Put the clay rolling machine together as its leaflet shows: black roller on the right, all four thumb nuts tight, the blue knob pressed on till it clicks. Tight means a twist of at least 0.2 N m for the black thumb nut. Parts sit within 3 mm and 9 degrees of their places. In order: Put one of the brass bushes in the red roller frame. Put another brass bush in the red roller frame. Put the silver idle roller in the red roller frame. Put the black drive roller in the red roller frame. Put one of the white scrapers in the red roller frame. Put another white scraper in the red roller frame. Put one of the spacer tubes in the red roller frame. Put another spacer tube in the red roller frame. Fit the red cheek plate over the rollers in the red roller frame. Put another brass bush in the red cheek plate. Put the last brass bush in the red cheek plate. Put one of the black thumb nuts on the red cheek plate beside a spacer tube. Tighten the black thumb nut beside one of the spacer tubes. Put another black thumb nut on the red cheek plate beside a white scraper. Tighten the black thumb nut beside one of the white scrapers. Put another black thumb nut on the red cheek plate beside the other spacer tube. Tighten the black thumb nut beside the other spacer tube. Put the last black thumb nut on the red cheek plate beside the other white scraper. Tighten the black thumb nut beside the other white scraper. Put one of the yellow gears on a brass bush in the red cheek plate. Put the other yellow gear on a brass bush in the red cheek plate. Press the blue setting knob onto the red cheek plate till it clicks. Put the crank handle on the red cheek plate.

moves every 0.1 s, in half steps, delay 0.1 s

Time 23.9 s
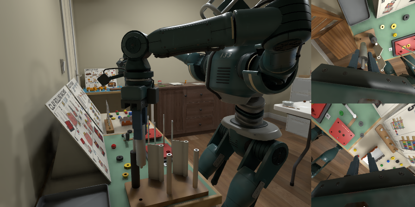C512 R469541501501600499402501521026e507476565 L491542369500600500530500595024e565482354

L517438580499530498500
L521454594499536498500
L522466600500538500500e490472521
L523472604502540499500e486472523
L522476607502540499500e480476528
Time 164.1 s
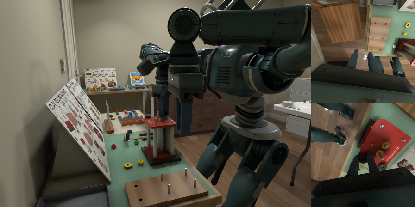C512 R509557444501600499430500428024e491490517 L515540354501600501487499599029e589488343

R497500502500620500500
R498500504503622501500
R498498504502622499500
R498498504500622500500
R498498504500622500500e511472495
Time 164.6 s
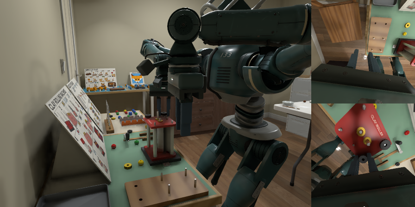C512 R509557444501600499405501530024e493485516 L515540353501600501487499599029e589488343

R499498503502620499500
R499498503502620499500
R499498503500622500500
R499498503500622500500
R499498503500622500500e516468492
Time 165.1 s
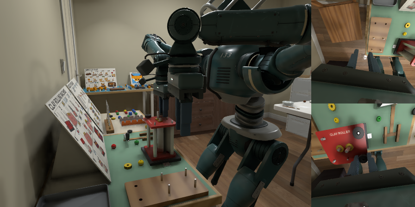C512 R509557445501600499485501599024e496478515 L515539354501600501487499599029e589488343

R498498501500620500500
R498498501500620500500
R498498501500620500500
R498498501500594500500
R497498499500548500500
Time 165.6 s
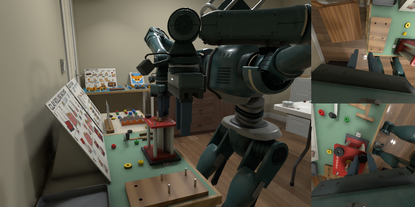C512 R509557445501600500580499560024e500470512 L515539354501600501487499599029e589488344

hold
hold
hold
R497498499500500500510
R497498499500500500509
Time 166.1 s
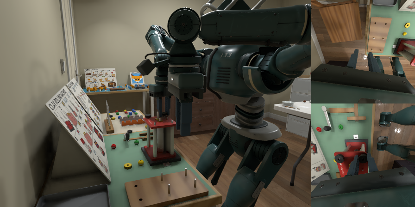C512 R509557445501600500587499549026e500470512 L515539354501600501487499599029e589488344

hold
hold
R503500501500472500500
R500500500500426500500
R500500500500392500500
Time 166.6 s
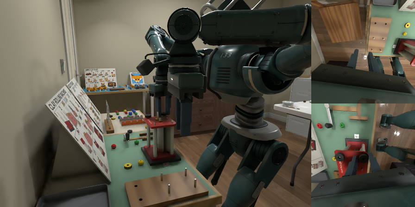C512 R509557445501600500572499569033e499472513 L515539354501600501487499599029e589488343

R500500500500380500500
R503500501500380500500
R500500500500380500500e489524505
R500502500500380500500
R500502500500378500500
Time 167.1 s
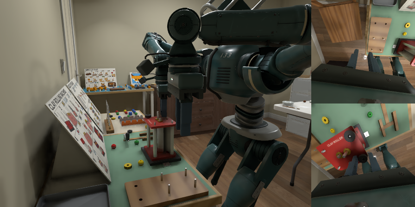C512 R509557445501600500471501596033e495479515 L515540354501600501487499599029e589488343

R500500500500380500500
R500500500500380500500
R500500500500378500500
R500500500500380500500e493516504
R500500500500378500500
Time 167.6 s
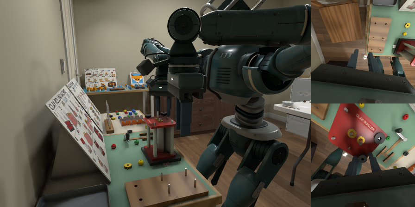C512 R509557445501600500401501517033e493486516 L515539354501600501487499599029e589488343

R500500500500378500500
R500500500500380500500
R500500500500380500500
R502500499500380500500e497512502
R501502502500380500500
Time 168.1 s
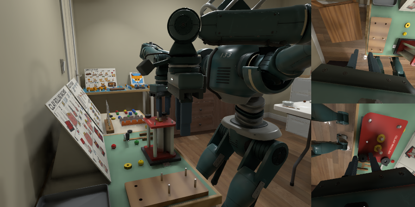C512 R509557445501600500441500419033e491491517 L515540354501600501487499599029e589488343

R500500500500378500500
R500500500500378500500
R500500500502378499500
R500500500502380499500
R500500500500380500500e498508501
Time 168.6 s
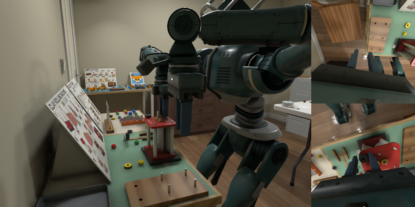C512 R509557445501600500546500411033e490495517 L515539354501600501487499599029e589488343

R500500500500380500500
R500500500500380500500
R502500499500380500500
R500502500500404500500
R500500500500452500500
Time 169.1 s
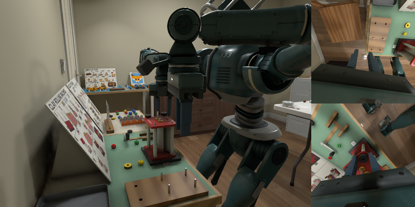C512 R509557445501600500600499495033e490498517 L515539354501600501487499599029e589488343

hold
hold
R500500500500500500500
hold
hold
R500500500500500500467
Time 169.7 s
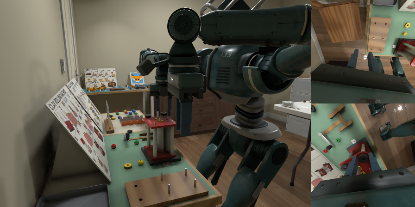C512 R509557445501600500600499501033e490498517 L515539354501600501487499599029e589488343

hold
hold
hold
hold
hold
R500500500500528500500
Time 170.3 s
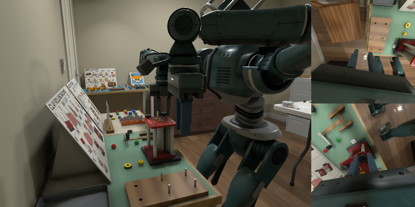C512 R509557445501600500600499501024e490498517 L515539354501600501487499599029e589488343

R500500500500574500500e502488499
R500500500500608500500
R498500501500618500500
R498500501500620500500
R498500501500620500500e503484501
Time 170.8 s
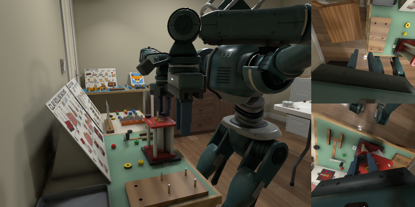C512 R509557445501600500563499422024e490496517 L515539354501600501487499599029e589488343

R497500499500622500500
R498500501500620500500
R497500502500622500500
R497500502500622500500e504480499
R497500502500620500500
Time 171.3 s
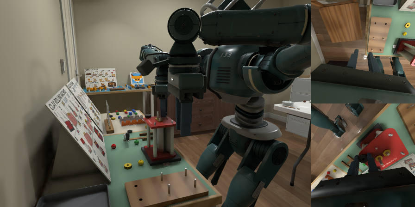C512 R509557444501600499458500409024e491492517 L515539353501600501487499599029e589488343

R497500502501620502500
R497500502501622502500
R497500502500622500500e506478498
R498500504500622500500
R498500504500622500500
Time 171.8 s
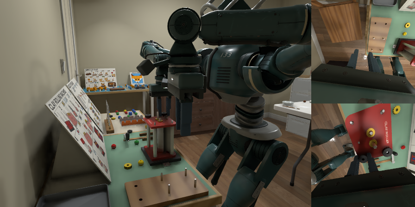C512 R509557444501600499400501497024e492487516 L515539354501600501487499599029e589488343

R498498504502620499500
R498498504502620499500e509474496
R499498503502620499500
R499498503500622500500
R499498503500620500500
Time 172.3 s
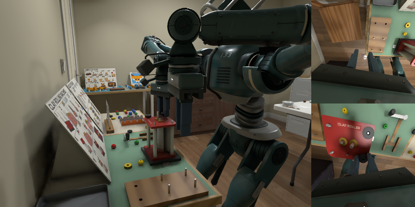C512 R509557444501600499452501588024e494481515 L515540354501600501487499599029e589488343

R499498503500622500500
R498498501500622500500e516468492
R498498501500622500500
R498498501500620500500
R498498501500622500500
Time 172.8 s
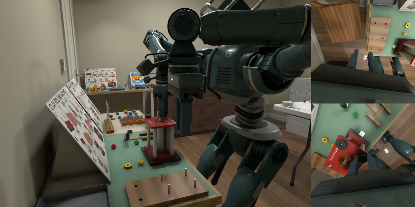C512 R509557445501600499558500582024e498474513 L515539354501600501487499599029e589488344

R498498501500594500500
R498498501500546500500
hold
R497498499500502500500
hold
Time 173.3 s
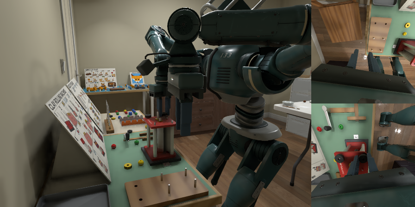C512 R509557445501600500587499550024e500471512 L515539354501600501487499599029e589488344

hold
R497498499500498500510
R497498499500498500509
hold
hold
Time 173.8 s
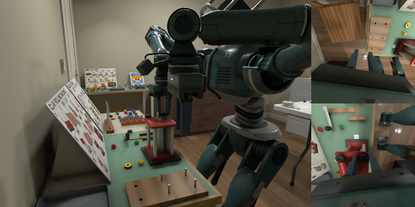C512 R509557445501600500587500550033e500470512 L515539354501600501487499599029e589488344

R503500501500474500500
R501500502500426500500
R500500500502392499500
R500500500502382499500
R500500500500380500500e487524506
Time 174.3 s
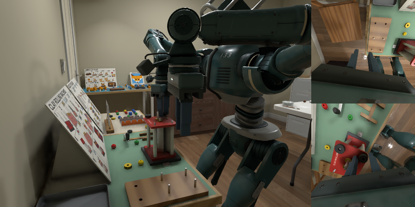C512 R509557445501600500536499593033e497476514 L515539354501600501487499599029e589488343

R500500500500380500500
R500500500500380500500
R500502500500378500500
R500502500500378500500
R500500500500378500500
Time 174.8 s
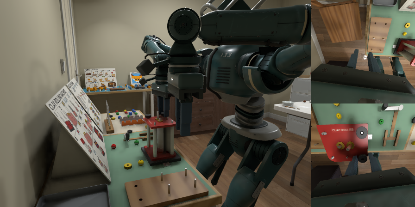C512 R509557445501600500432501574033e494483516 L515539354501600501487499599029e589488343

R500500500500378500500e493518504
R500500500500380500500
R502500499500380500500
R500500500500380500500
R500500500500378500500
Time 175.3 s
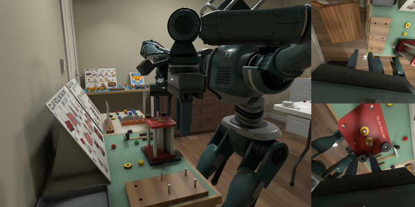C512 R509557445501600500404500472033e492488516 L515539354501600501487499599029e589488343

R500502500500380500500e497512502
R502500499502378499500
R500500500502380499500
R500500500500380500500
R500500500499378498500
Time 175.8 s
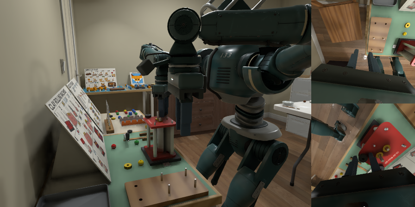C512 R509557445501600500483500402033e491493517 L515539354501600501487499599029e589488343

R501500502500380500500
R500500500500378500500
R500502500500380500500e499508498
R500500500500380500500
R500500500500380500500
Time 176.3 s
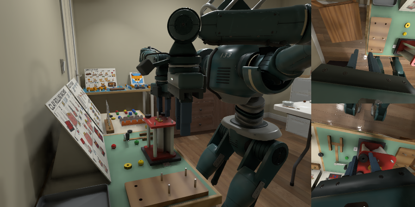C512 R509557445501600499580499440033e490496517 L515539354501600501487499599029e589488343

R500500500500378500500
R500500500500406500500
R500500500500454500500
hold
hold
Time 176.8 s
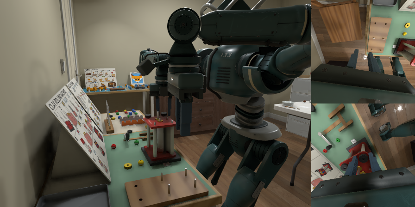C512 R509557445501600499600499502033e490499517 L515539354501600501487499599029e589488343

R500500500500500500467
hold
hold
hold
R500500500500508500500
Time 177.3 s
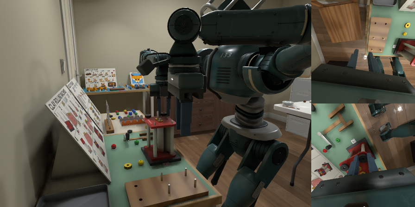C512 R509557445501600499600499502024e490499517 L515539354501600501487499599029e589488343

R500500500500550500500
R500500500500594500500e503482498
R500500500500616500500
R497500499500620500500
R497500499500622500500
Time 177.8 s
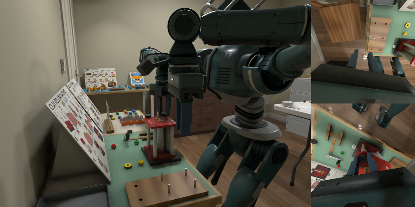C512 R509557445501600499572499431024e490496517 L515539354501600501487499599029e589488343

R497500499500622500500
R498500501500620500500
R497500502500622500500
R497500502500622500500e505478497
R497498502500620500500
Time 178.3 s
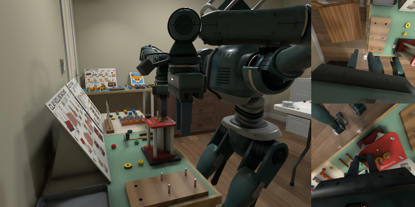C512 R509557444501600499469500405024e491492517 L515539353501600501487499599029e589488343

R497498502500620500500
R497498502502622499500
R497498502503622501500
R497498502503622501500
R498498504500620500500e507474500
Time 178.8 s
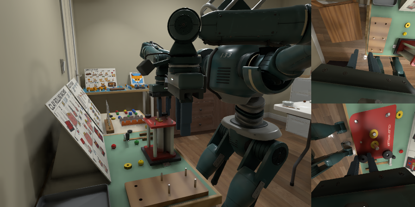C512 R509557444501600500401501485024e492488516 L515540354501600501487499599029e589488343

R498498504500622500500
R498498504500620500500
R498498504502620499500
R499498503502622499500
R499498503500622500500e513470494
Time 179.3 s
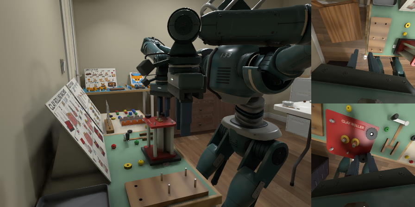C512 R509557444501600499443501582024e494483516 L515540353501600501487499599029e589488343

R499498503501622502500
R499498503500622500500
R498498501500620500500
R498498501500622500500
R498498501500622500500e518466491
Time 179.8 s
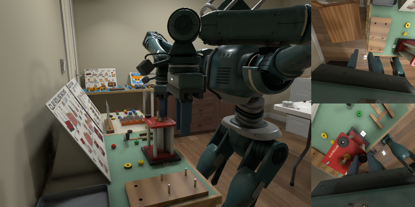C512 R509557445501600499549500587024e497475514 L515539354501600501487499599029e589488344

R498496501500612500500
R498496501500570500500
R497496499500526500500
hold
hold
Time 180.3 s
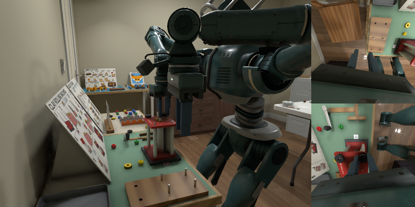C512 R509557445501600499587499550024e500471513 L515539354501600501487499599029e589488343

R497496499500500500510
R497496499500500500509
hold
hold
R503502501502492499500
